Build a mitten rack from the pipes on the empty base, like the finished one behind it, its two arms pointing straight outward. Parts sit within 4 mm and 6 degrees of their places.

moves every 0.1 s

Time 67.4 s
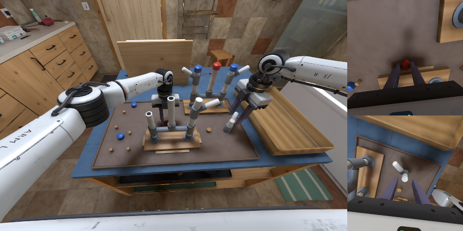C550 R577609337495600498522500403049e624532278 L495633346501598479600500505034e451551300 E498550

L500490500
L500479500
L500466499500499500500
L500457498500498500500
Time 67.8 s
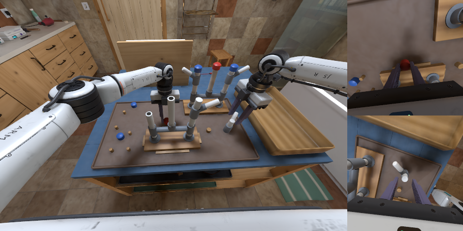C550 R577609337495600498522500403049e624532278 L495624346501598480600500505034e448547301 E498550

L501451498500498500500
L501449497499497500500
L501449495499497500500
L501449494499497500500
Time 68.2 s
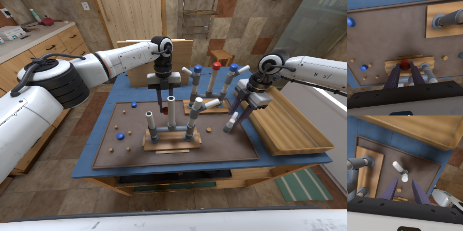C550 R577609337495600498522500403049e624532278 L496602344502598480600500510034e444535302 E498550

L503449492499497500500
L503450490500497500500
L504451488500497500500
L505451485499496500500
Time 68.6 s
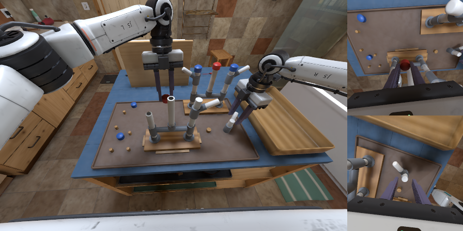C550 R577609337495600498522500403049e624532278 L497582341503598480599500514034e442524301 E498550

L506453482499496500500e500469494
L506455478500497500500e496464491
L507460474500497500500e494466489
L508468472499497500500e495474491
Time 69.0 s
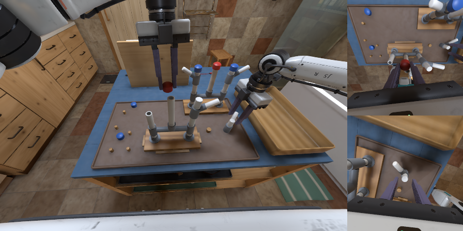C550 R577609337495600498522500403049e624532278 L500559330504598481598500520034e440509298 E498550

L507484476499498500500
L506499482499499500500
L503509490
L501511497
